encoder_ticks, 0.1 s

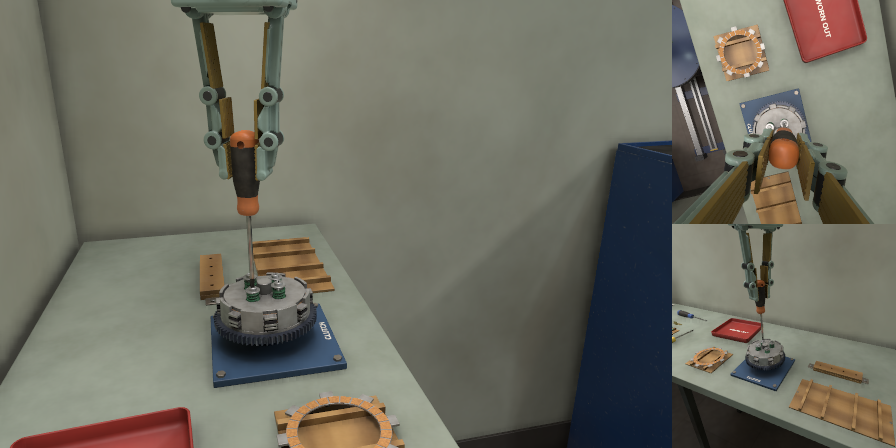R joints -1 32 99 0 48 -107, 797 11 268, 0 0 -100, 95 30 0, 31. Torso joints 153. Base. Camera 429 524 395, 42 -85 -32, -90 -44 0
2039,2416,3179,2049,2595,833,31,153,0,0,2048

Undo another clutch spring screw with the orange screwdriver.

2040,2417,3182,2050,2591,598,21,153,0,0,2048
